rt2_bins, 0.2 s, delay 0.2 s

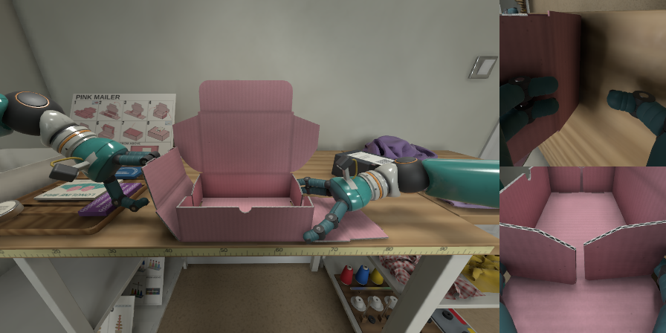R 506 -101 23, -1 95 -33, 100 2 3, 126, tips 0 -83 140, 12 80 141, -12 78 143. L 498 194 59, 1 -73 -68, -1 68 -73, 45, tips 0 31 129, 12 -30 131, -12 -30 130. Base. Head 0 22. Camera 200 0 242, 93 0 -37, 0 -100 0

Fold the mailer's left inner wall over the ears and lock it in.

0 128 128 128 128 128 128 0 128 128 128 128 128 128 128 128 128 128 104 131 129 128 128 164 128 128 128 128 128 128 128 128 128 128 128 128 128 128
